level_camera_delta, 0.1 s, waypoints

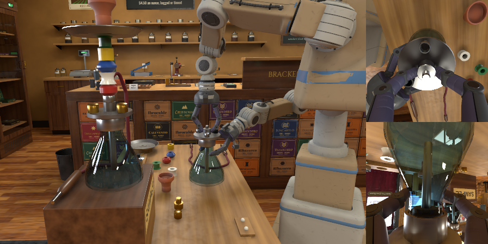R 91 342 991, -76 46 -45, 51 0 -86, 49, tips 0 -34 146, 0 32 146. L 87 255 992, 1 100 -2, -99 1 10, 22, tips 0 19 145, 0 -20 146. Base. Camera 462, 0 22 97, 100 1 0

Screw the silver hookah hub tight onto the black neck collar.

R501502500500501499485t500528492i500460484 L502501500500588500486t500465480i500550465 B500500500
